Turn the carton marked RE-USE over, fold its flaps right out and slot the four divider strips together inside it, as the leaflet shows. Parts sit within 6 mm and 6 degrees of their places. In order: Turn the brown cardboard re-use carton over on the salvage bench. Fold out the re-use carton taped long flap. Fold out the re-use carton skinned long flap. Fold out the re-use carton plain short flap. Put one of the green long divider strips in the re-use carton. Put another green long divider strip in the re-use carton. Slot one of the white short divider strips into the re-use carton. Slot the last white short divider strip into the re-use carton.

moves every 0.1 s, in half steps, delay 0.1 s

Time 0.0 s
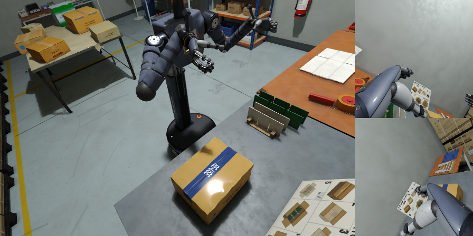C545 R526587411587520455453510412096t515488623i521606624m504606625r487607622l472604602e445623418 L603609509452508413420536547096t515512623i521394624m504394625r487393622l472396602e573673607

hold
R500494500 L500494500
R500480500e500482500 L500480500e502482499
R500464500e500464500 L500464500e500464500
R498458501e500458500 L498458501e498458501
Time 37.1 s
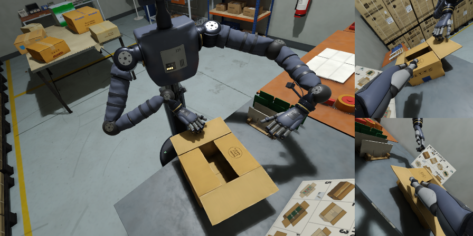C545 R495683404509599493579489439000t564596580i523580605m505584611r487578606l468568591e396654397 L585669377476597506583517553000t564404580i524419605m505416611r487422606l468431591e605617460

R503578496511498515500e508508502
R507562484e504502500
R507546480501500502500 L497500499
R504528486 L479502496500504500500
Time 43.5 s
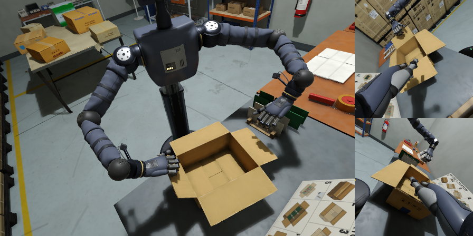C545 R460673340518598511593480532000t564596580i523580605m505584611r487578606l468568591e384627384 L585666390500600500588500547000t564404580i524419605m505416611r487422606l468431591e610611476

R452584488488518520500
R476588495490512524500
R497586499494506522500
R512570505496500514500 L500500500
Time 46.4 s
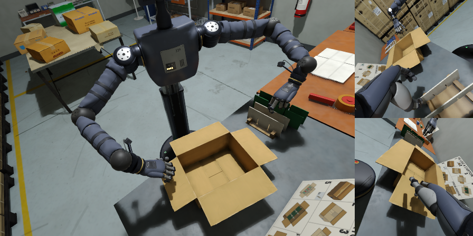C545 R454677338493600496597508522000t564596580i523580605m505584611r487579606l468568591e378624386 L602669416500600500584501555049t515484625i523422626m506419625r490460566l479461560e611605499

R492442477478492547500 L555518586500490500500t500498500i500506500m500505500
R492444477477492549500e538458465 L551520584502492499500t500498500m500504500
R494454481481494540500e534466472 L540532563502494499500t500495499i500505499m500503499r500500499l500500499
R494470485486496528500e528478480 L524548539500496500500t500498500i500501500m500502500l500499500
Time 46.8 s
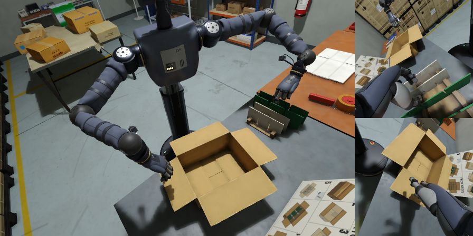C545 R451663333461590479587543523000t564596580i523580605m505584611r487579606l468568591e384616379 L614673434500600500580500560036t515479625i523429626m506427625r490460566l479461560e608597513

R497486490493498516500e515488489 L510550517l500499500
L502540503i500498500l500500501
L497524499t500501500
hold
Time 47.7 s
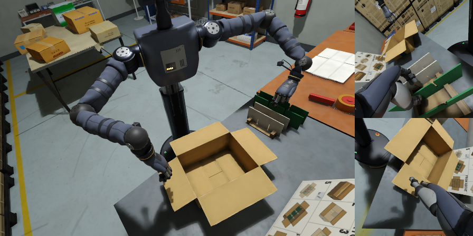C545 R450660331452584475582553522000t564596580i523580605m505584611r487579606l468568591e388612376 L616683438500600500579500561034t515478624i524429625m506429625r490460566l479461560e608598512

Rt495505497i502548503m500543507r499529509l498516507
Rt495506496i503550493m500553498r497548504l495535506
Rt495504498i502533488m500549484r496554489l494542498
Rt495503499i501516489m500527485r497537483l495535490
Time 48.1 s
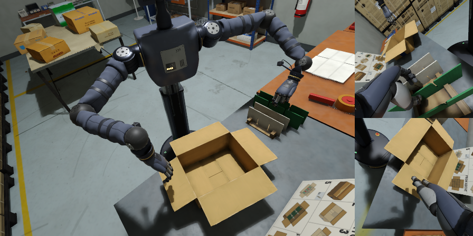C545 R450660331452584475582553522016t560601576i526631607m505633617r485617615l465593599e388612376 L616683438500600500579500561034t515478624i524429625m506429625r490460566l479461560e608598512

Rt496502499m500512489l497520488
Ri500505495m500504495r500507494l498509492
Rl499504496 L500502500t500496500i500503500m500504500
Rr500501499 L499520503t500495500i500504500m500505500
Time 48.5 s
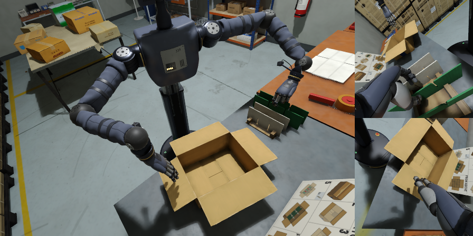C545 R450660331453584475582553522029t555604575i526642598m505653602r482645598l460621586e388612376 L616683438500600500579500561034t515478624i524429625m506429625r490460566l479461560e608598512

Rr500500499l500501499 L499540503503498501500t500495500i500504500m500505500
Rt501500500 L499542503t500495500i500504500m500505500
Rr500500499 L500532500t500496500i500504500m500505500
L500518500t500496500i500504500m500505500
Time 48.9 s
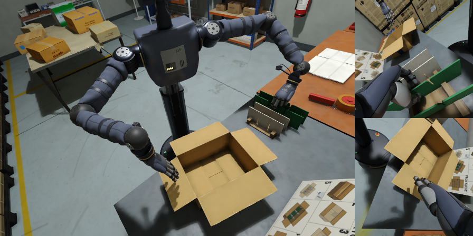C545 R450660331453584475582553522029t556604575i526643597m505653602r483645597l460623585e388612376 L616691438500600501579500562022t515472624i524434625m506435625r490460566l479461560e609601510

Rr500500501 L498508501t500496500i500504500m500505500
Lt500496500i500504500m500505500
Lt500496500i500504500m500505500
Lt500496500i500505500m500505500
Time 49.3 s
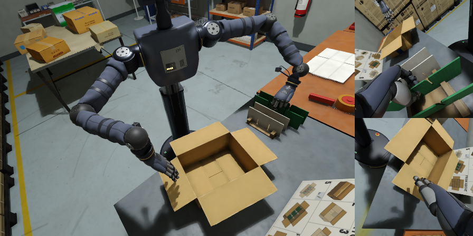C545 R450660331453584475582553522030t556604575i526643597m505653602r483646597l460623585e388612376 L616693438500600501578500562013t515468624i524438625m506441626r490460566l479461560e609602509

Lt500495500i500505500m500506500
Lt500495500i500505500m500506500
Lt500495500i500505500
Lt499500500i500505500m500501499
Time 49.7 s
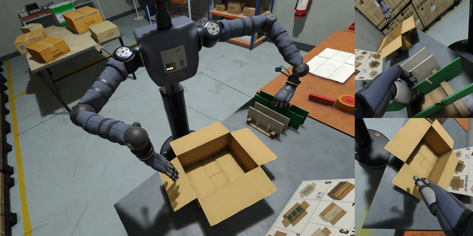C545 R450660331453584475582553522030t556604575i526643597m505653602r483645598l460623585e388612376 L616693438500600501579500562002t515463625i524444625m507447626r490460566l479461560e609602509

L500498500t500498499i500502500m500503499
L500488500t500492497i499502499m499506497l500500499
L500472500t501484494i499504497m499508496r500500497l500500497
L500450500t502481493i498506497m499509495
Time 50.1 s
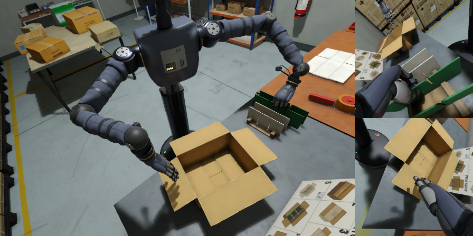C545 R450660331452584475582553522030t556604575i526643597m505653602r483645598l460623585e388612376 L616692438500600501579500562000t515463625i524447625m507448626r490460566l479461560e609601509

L500430500r500500497
L500412500m499510495r500500497l501499497
L495402496i499507497
L479408479500496500500r500500497
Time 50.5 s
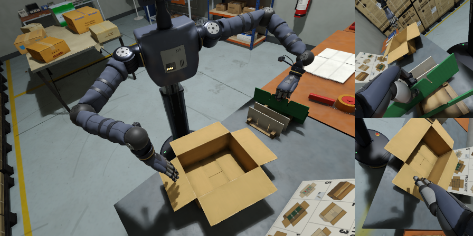C545 R450660331452584475582553522030t556604575i526643597m505653602r483645598l460623585e388612376 L616674438500600501579500562000t516460624i523446625m507448626r490460561l479460556e608596514

L462424461500492500500t501484494r500499497l500500498
L447442442500488500500
L436458430498482501500r500499498l500500498
L427476424498474501500
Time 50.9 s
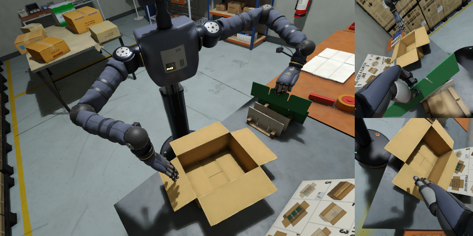C545 R450660331452584475582553522030t556604575i526643597m505653602r483645598l460623585e388612376 L606658428500600500574500568000t516461624i524447625m507448626r490460558l478460553e607594516

L425492423498466501500
L424500421498462501500r500499499l500499498
L424500421498462501500
L424500421496462500500e513526442
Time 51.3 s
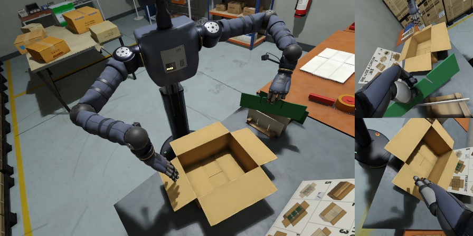C545 R450660331452584475582553522030t556604575i526643597m505653602r483645598l460623585e388612376 L590657411500600500554500584000t516461624i524447625m507448626r490459557l478459552e609598509

L424502421496462500500r500499499e511526430
L424500421497462499500e508530413
L421502420498460501500e503540402
L423500419497460502500e492544392
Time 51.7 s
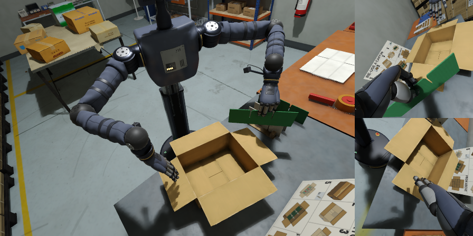C545 R450661331452584475582553522030t556604575i526643597m505653602r483645598l460623585e388612376 L575657395501600498531501595000t516461624i524447625m507448626r490458556l478459551e612605493

L424502421496460500500e484540385
L424502421497460499500
L424500421497460499500
L424502421499462498500
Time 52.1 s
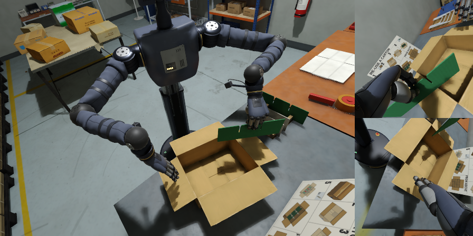C545 R450660331452584475582553522030t556604575i526643597m505653602r483645598l460623585e388612376 L556657375501600496498504600000t516461624i524447625m507448626r490458556l478459551e608614468

L424504421500462500500
L422502422498460501500
L422500422497460499500e411510387
L424502421499462498500
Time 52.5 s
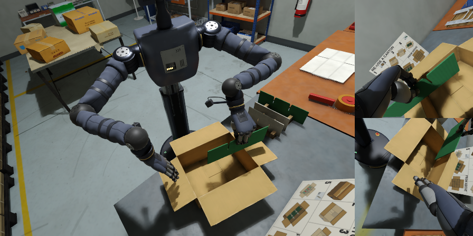C545 R450660331452584475582553522030t556604575i526643597m505653602r483645598l460623585e388612376 L541657360501600495472505596000t516461624i524447625m507448626r490458556l478459551e593621440

L426502425499464498500
L438502438497470499500
L457502455497478499500
L478500478499488498500
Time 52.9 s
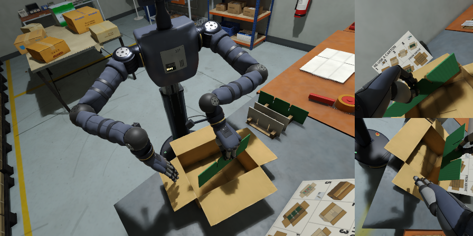C545 R449661331453584475582553522030t556604575i526643597m505653602r483645598l460623585e388612376 L523657342503600495446506584000t516461624i524447625m507448626r490458556l478459551e571622420

L495500496500496500500
hold
hold
R521512509 L498508501499508498500
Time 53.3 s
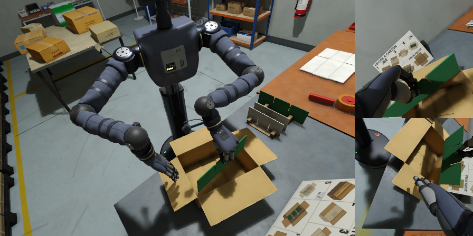C545 R450660331453584475582553522030t556604575i526643597m505653602r483645598l460623585e388612376 L522657341503600495443506582000t516461624i524447625m507448626r490458556l478459551e566621418

R543522519500498500500 L497518499500514496500
R562530529 L500530500503514496500
R572536531 L500544500503512496500e504510507
R563542527 L500566500501508497500e501522511
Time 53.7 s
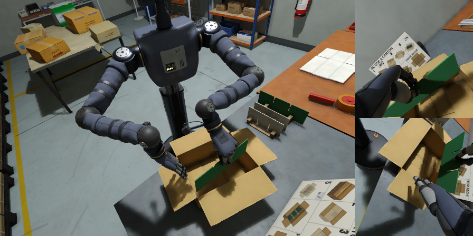C545 R460666335453584474582553523030t556604575i526643597m505653602r483645598l460623585e393615374 L521662341506600495451507587000t516461624i524447625m507448626r490458556l478459551e567623419

R546548520 L500584500500504500500e496536514
R526556513 L498594501e493542516
R513558507 L498592501498502501500e490540515
R507552505 L497578504497504499500e492534514
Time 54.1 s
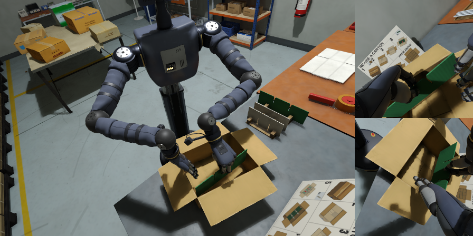C545 R469677339452584475582553523030t556604575i526643597m505653602r483645598l460623585e401621373 L521681341506600495454507588000t516461624i524447625m507448626r490458556l478459551e566630421

R506540503499498498500 L496556509496506497500
R504522503 L494530515494512497500
L494512517494518497500
L495504519494520497500
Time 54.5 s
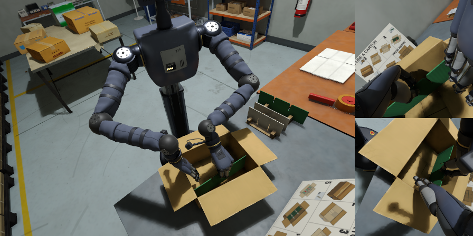C545 R470684339453584474582553523030t556604575i526643597m505653602r483645598l460623585e402624374 L520692343507599491461511591000t516461624i524447625m507448626r490458556l478459551e566636424

R498500501 L494502517492518498500
L495504512494510497500
R500500500 L497506506496504497500
L499506503
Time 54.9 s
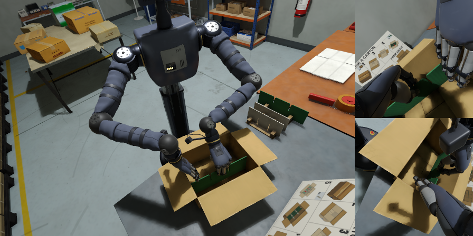C545 R470684340453584474582553523030t556604575i526643597m505653602r483645598l460623585e402625374 L519693345509599486471516594000t516461624i524447625m507448626r490458556l478459551e570637427

L501506502
hold
hold
L500500500
hold
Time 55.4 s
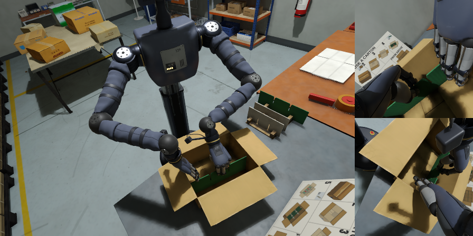C545 R470684340453584474582553523030t556604575i526643597m505653602r483645598l460623585e402625374 L519693346509598485471517594000t516460624i524447625m507448626r490458556l478459551e570637428

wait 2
Lt500490497i499504499m499506497
Lt500498500i500501500m500501500
Lt500501500i500499500m500499500
Lt500502500i500497500m500497500
Lt500503499i500496499m500496499
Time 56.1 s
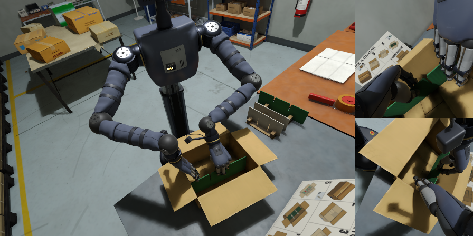C545 R470684340453584474582553523030t556604575i526643597m505653602r483645598l460623585e402625374 L519693346509599485471517594000t515462625i524446625m507448626r490458556l478459551e570637428

Lt500506500i500493500m500491500r500501501l500501501
Lt500514500i500486501m500484500r500503503l501502503
Lt500513500i500487501m500485500r500501506l501501505
Lr500501505
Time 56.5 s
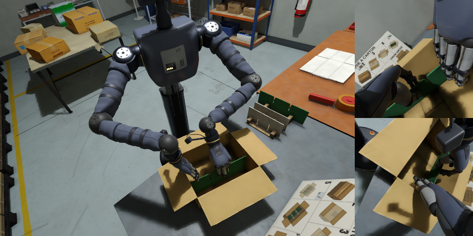C545 R470685340453584474582553523030t556604575i526643597m505653602r483645598l460623585e402625374 L519693346509599485471517594015t515468624i524438625m507438626r490459557l478460552e570637428

Ll500500502
Lr500500502l500500503
Li500499500r500500502
hold
Lr500500502l500500502
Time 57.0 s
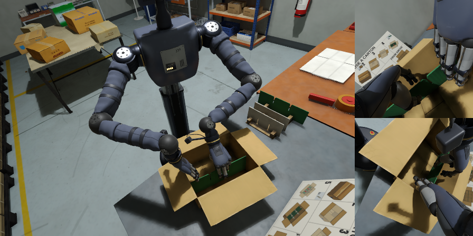C545 R470684340453584474582553523030t556604575i526643597m505653602r483645598l460623585e402625374 L519693346509599485471517594034t515478624i524429625m507428625r490460564l479460558e570637428

L500496500r500500502
L499486503
L498470505
L496446509
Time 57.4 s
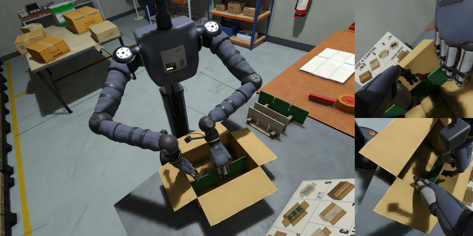C545 R470685340453584474582553523030t556604575i526643597m505653602r483645598l460623585e402625374 L519692346509599485471517594034t515478624i524429626m507428625r490460565l478460559e570637428

L500430516
L516426528500504500500e538464506
L538434543502508499500
L560452558503512501500
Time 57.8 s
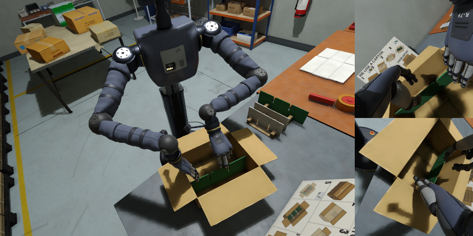C545 R470685339453584474582553523030t556604575i526643597m505653602r483645598l460623585e402625374 L521676351509598485473517595034t515478624i524429626m507428625r490460566l478460559e575631428

L575470568503516501500
L579488572504524500500e588468591
L580500574504528500500e583464603
L580504574504528500500e574462612
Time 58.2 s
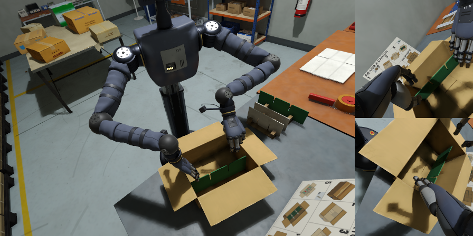C545 R470684340453584474582553523030t556604575i526643597m505653602r483645598l460623585e402624374 L535671364507599486485515598034t515478624i524429626m507428625r490460566l478460559e593625443

L580506574507530501500
L582506573507530501500
L582506573504530500500
L582506573504530500500
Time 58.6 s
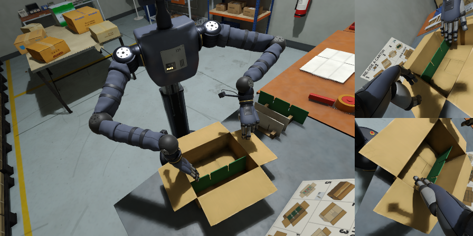C545 R470685340453584474582553523030t556604575i526643597m505653602r483645598l460623585e402624374 L553672380504599488507511599034t515478624i524429626m507428625r490460566l478460559e608616469

L580504574505528502500
L582506573507528501500
L581506571506530499500
L580504570504530500500
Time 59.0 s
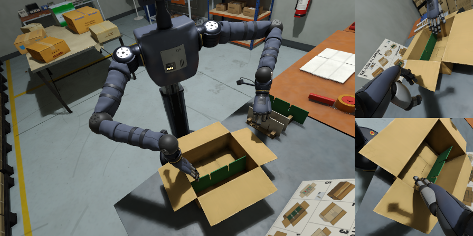C545 R470684340453584474582553523030t556604575i526643597m505653602r483645598l460623585e402624374 L574673399502600492532507595034t515478624i524429626m507428625r490460566l478460559e612605493

L579506571504528500500
L579506571504528500500
L579506572504530500500
L579504572504532500500
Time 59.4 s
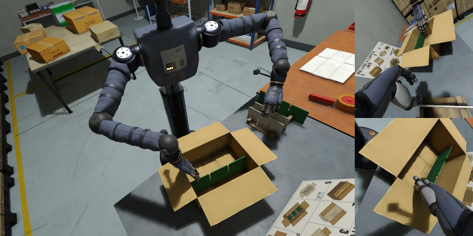C545 R470684340453584474582553523030t556604575i526643597m505653602r483645598l460623585e402624374 L592674415501600494551504586034t515478624i524429626m507428625r490460566l478460559e609599509

L577504572504532500500
L575508568504528500500
L570512564504524500500
L563520559504520500500
